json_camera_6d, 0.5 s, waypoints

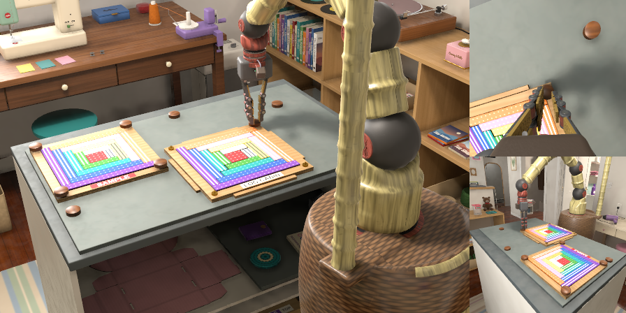R 60 -121 1929, 3 87 50, 97 -13 18, 18. Base. Camera 920, -3 -87 -50
{"arm": {"position": [0.060, -0.121, 1.929], "rotation": [-0.222, -0.481, 0.848, 0.975, -0.134, 0.179], "gripper": 0.018}, "base": [0.000, 0.000, 0.000]}

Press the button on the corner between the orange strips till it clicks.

{"arm": {"position": [0.060, -0.121, 1.930], "rotation": [-0.222, -0.481, 0.848, 0.975, -0.134, 0.179], "gripper": 0.043}, "base": [0.000, 0.000, 0.000]}
